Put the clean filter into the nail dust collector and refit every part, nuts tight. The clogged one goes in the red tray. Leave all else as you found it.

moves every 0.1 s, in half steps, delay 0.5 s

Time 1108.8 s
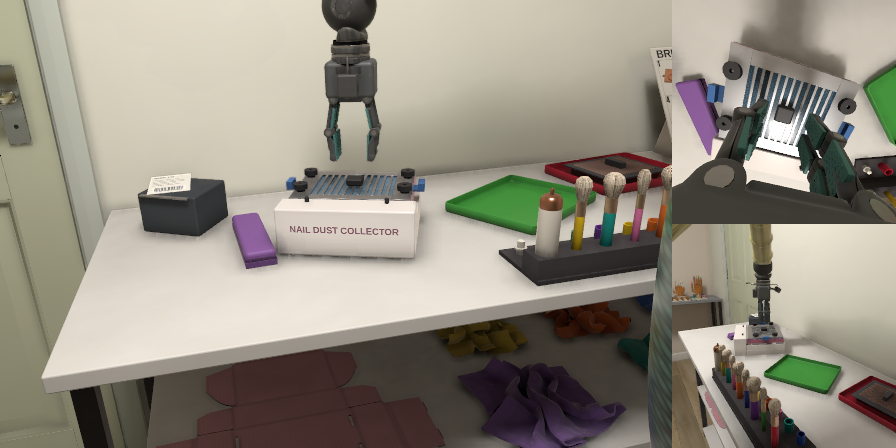C522 R505562489500600500599500483050e600438457

hold
R498512500500500500492
R498526500
R500534498
R500536498e494518511
R500532498
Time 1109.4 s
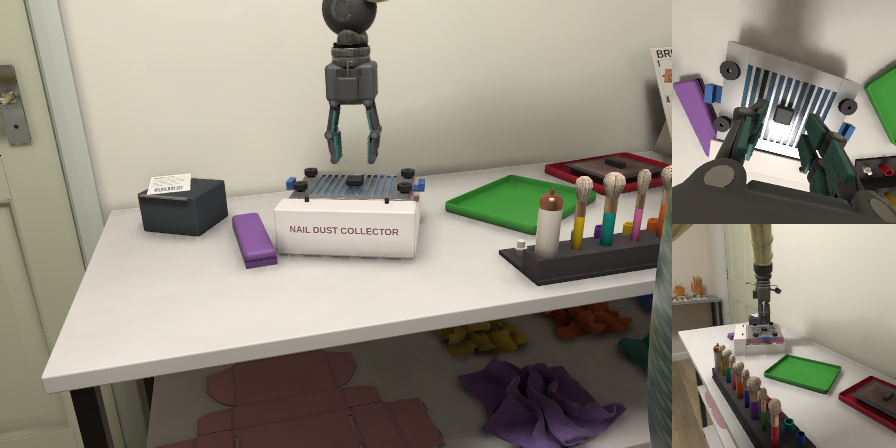C522 R505562489500600500599500483051e600438457

R500524500
R500512500
R500504498
hold
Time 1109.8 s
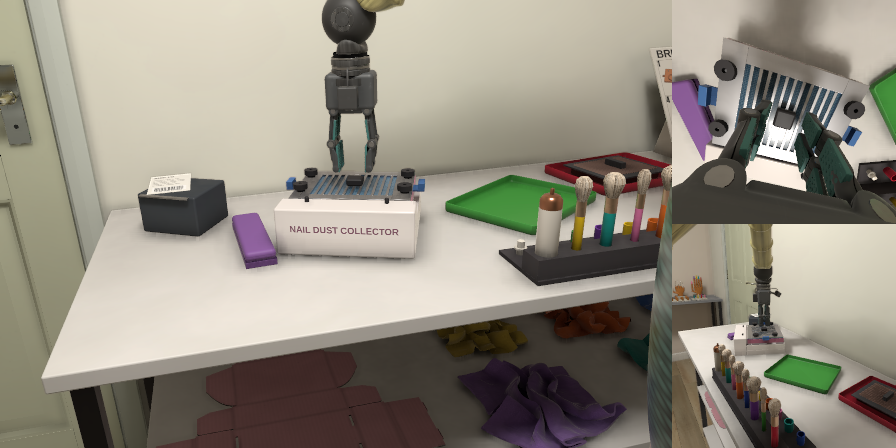C522 R505567489500600500599500483043e597441459

R500500500500500500477
hold
hold
hold
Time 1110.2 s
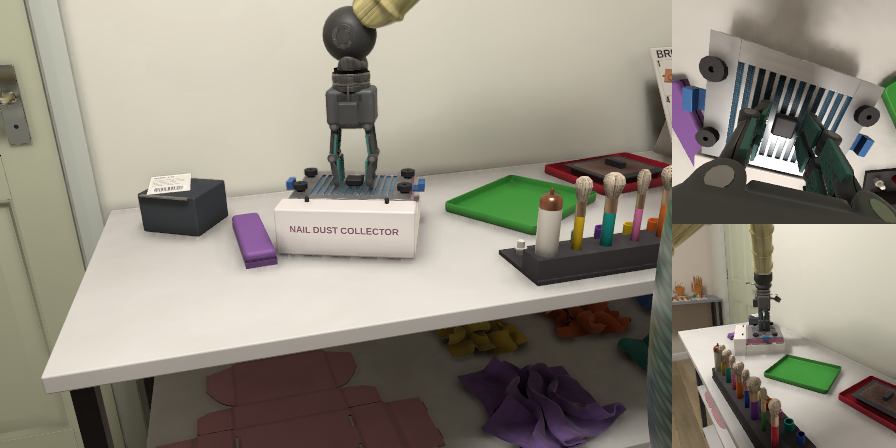C522 R505572489500600500599500483043e596443459

hold
hold
hold
hold
